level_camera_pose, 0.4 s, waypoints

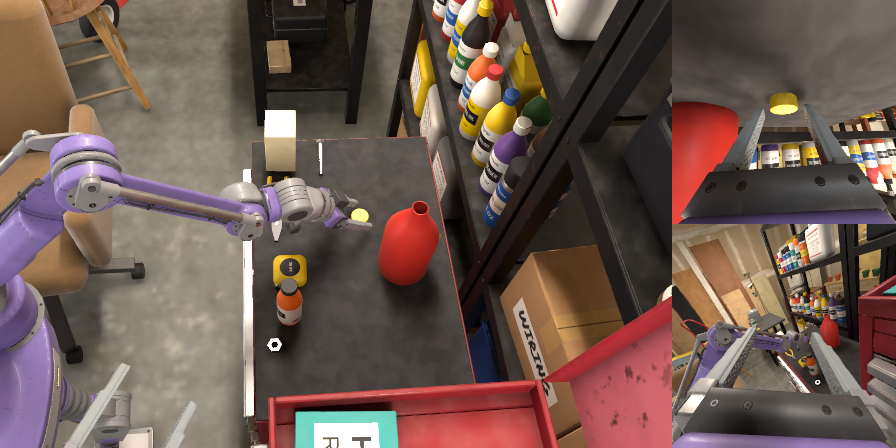R -172 728 196, 36 7 93, 83 43 -35, 80. L 122 1177 733, 63 71 32, -46 0 89, 58. Camera 1202, 5 86 51, 100 -6 0
R457682299536507593583543465080 L530794433563571532454500589058

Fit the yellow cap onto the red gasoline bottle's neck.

L531796433563571532454500589018
